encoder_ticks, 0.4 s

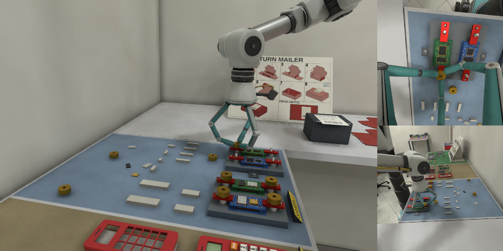R joints 16 79 -45 115 -113 70 150, 318 -363 12, 0 0 -100, 43 90 0, 18, tips 0 -12 162, 16 7 167, -12 11 167. Torso joints 493. Base. Camera 308 315 298, 21 -93 -30, -97 -22 2
2234,2951,1539,3359,767,2845,3760,18,0,-12,162,16,7,167,-12,11,167,493,0,0,2048

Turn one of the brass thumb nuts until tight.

2231,2954,1538,3358,769,2836,3763,21,0,-14,162,17,7,167,-14,12,167,493,0,0,2048
